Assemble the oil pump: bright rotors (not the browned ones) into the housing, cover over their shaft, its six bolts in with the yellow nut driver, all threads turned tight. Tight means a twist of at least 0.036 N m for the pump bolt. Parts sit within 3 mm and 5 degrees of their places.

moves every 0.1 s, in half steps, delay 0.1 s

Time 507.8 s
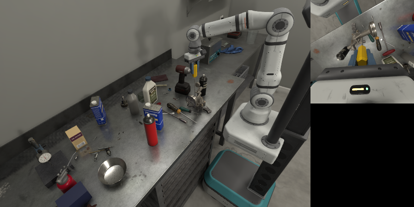C540 R546642484506600496407504464025e627567450

R500498500508626493500
R498500498508626493500
R499500504506628493500
R504500501507628495500
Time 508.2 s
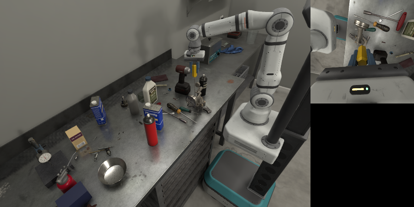C540 R546641484506600496413507549025e627567450

R502498500507620495500
R498492500505578495500
R502488498502526498500
R502490500498458502500
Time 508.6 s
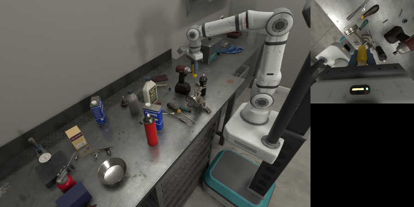C540 R546641484506600496472506596025e627567450

R502494498495406505500
R496498499493378505500
R496500499493372505500
R500500500493372505500
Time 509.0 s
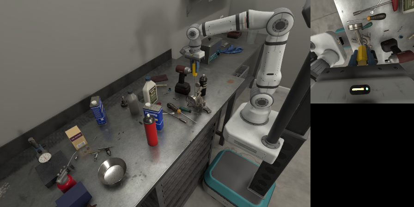C540 R546640484506600496429507570025e628567450

R504500501492372507500
R497500503491374504500
R500498502493374505500
R498498502493372505500
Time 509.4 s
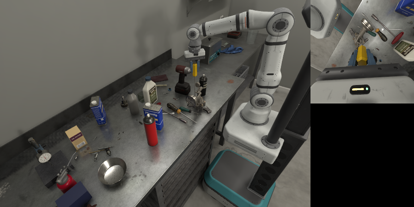C540 R546640484505600496401505489025e628567450

R502498500492372507500
R500498500493372505500
R498500502493372505500
R498500502493372505500
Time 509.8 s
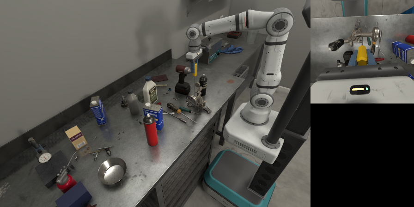C540 R546640485505600496446499416025e627567450

R500500500493372505500
R498498500493372505500
R498498500493372505500
R502500502492372507500
